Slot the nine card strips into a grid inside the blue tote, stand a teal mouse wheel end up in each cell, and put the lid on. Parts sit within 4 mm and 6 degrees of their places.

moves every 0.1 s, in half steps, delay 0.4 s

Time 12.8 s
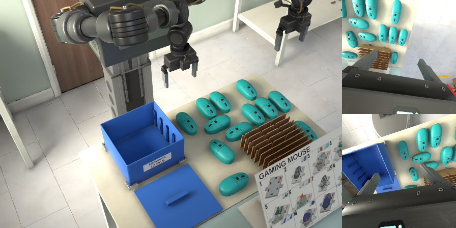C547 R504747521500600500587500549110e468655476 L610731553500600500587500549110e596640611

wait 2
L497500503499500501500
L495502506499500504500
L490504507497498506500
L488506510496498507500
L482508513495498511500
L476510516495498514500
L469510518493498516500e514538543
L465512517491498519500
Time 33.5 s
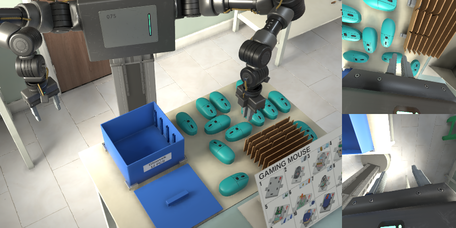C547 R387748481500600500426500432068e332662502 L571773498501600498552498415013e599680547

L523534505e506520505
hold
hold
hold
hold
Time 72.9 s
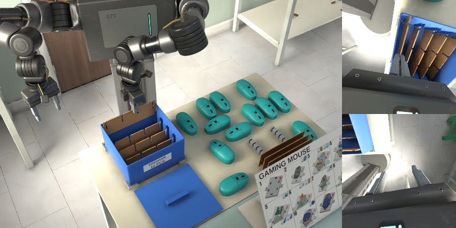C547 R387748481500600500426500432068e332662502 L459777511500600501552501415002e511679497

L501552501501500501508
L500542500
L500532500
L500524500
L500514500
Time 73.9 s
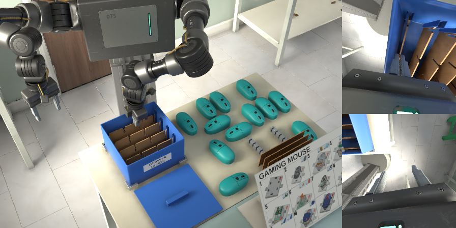C547 R387748481500600500426500432068e332662502 L459797512493599511551513415004e515697494

L500496500
L501474499500500500497
L504450496500500500506
L504430493
L507416493e517430511
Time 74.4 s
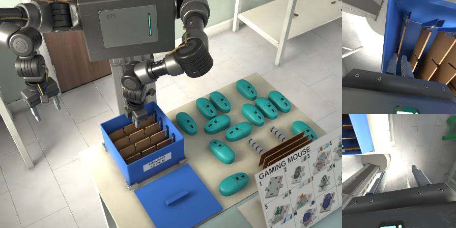C547 R387748481500600500426500432068e332662502 L459798511493599511552513415013e515698494

L515396487e530414517
L532388483499500499500e546406524
L572418479e579428527
L614456478497500497500
L639490477
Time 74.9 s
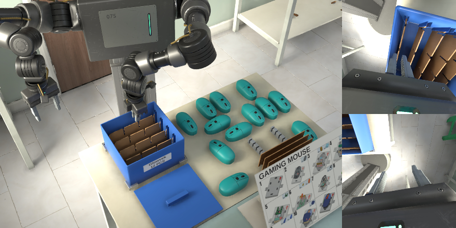C547 R387748481500600500426500432068e332662502 L460785510493599511552513415013e518687495

L644504478499500499500
L644510478499500499500e626500544
L641510479497500497500
L639508480496500496500
L641510481
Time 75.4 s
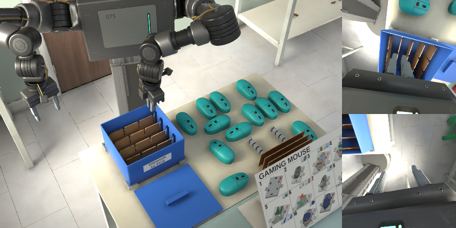C547 R387748481500600500426500432068e332662502 L476768506494599509552511415013e540672502

L644508478497500497500
L641508479497500497500e587508571
L639508477497500497500e577510570
L641508479496500496500e569510570
L641510479e560514565
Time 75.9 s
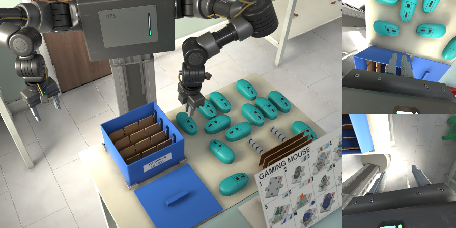C547 R387748481500600500426500432068e332662502 L516770500496600507552508415013e570674516

L641510479496500496500e549512559
L639508477e540512551
L642508477496498496500
L642508477e531526537
L642510477496500496500e523530525
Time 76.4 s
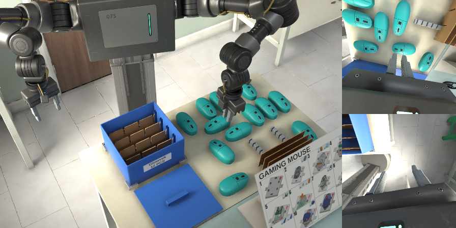C547 R387748481500600500426500432068e332662502 L552772495497600504552505415013e590677534

L637514477e512526508
L627522476496500496500e506532497
L593538483e502542489
L555546488e498534484
L522534494e497518489
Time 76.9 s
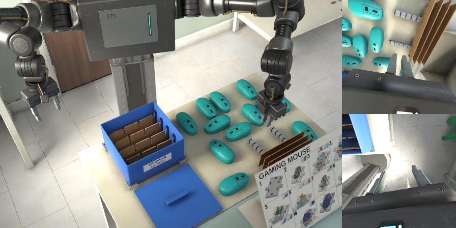C547 R387748481500600500426500432068e332662502 L584774491498600502552503415013e599683545

Le498506496
L499500499
hold
hold
L500518500e503518500
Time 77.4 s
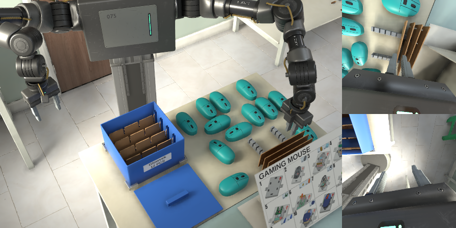C547 R388748481500600500426500432068e332662502 L609783487499600501552501415013e599690543

L499536499e504536498
L500548500e500540492
L501548499e498526493
L500544500e495520490
L497538500e500520494
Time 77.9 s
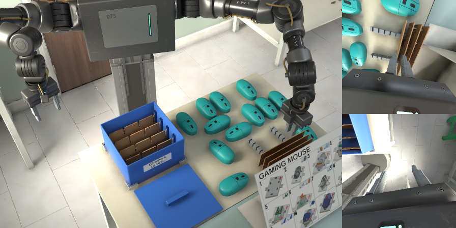C547 R387748481500600500426500432068e332662502 L608784487500600500552500415013e599692543

L499522499
L500514500500500500497
L500502500500500500496
hold
L500498500500500500497
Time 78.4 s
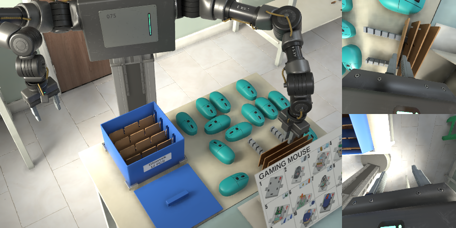C547 R387748481500600500426500432068e332661502 L608795487500600500552500415013e599699541

hold
hold
L499494501
L499468501
L500432500
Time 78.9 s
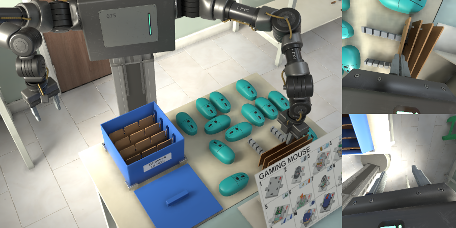C547 R387748481500600500426500432068e332661502 L608797487500600500552500415003e599700541

L496396499
L489376500
L466372501e496430516
L439380501e489424512
L407406500e482426505
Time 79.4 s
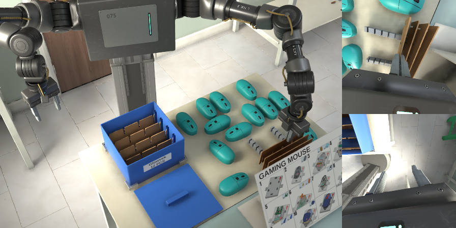C547 R388748480500600500426500432068e332661502 L608791487500600500552500415003e599697542

L384436501501502501500e477436495
L368466503501514501500e477458484
L363486503501528501500e474472473
L360500503501540501500e469482460
L357504503501548501500e459480450
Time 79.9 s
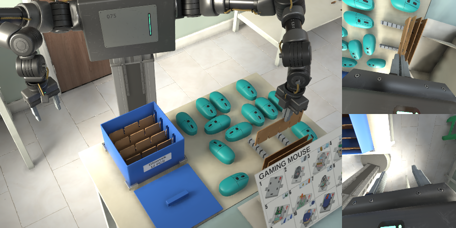C547 R388748481500600500426500432068e332662502 L597762487500600499552500415003e598680546

L357504503501552501500
L356504502501554501500
L356504502500552503500
L357504503500552503500
L360504503501552501500e416484432
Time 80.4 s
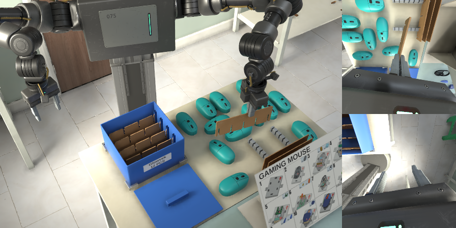C547 R388748481500600500426500432068e332662502 L564758487501600500530500404003e591671539

L357504503501554501500e403482431
L357502503501552501500e399488435
L360502503500552503500e395492442
L360502503500552503500
L364502501499550501500
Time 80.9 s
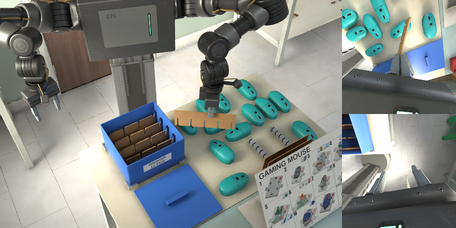C547 R387748481500600500426500432068e332662502 L532758487500600500489500401003e574668522

L376502501499546501500
L394502502500538500500
L436502503500524500500
L476500502
hold
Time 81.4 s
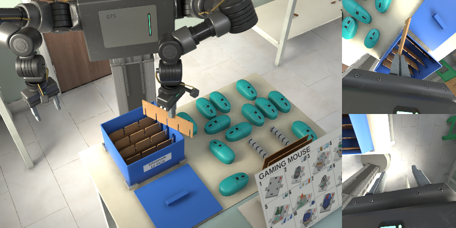C547 R387748481500600500426500432068e332662502 L493759487500600500442500418003e546665507

hold
L503500500
L500504500
L497520500
L499536501501502501500e497518492
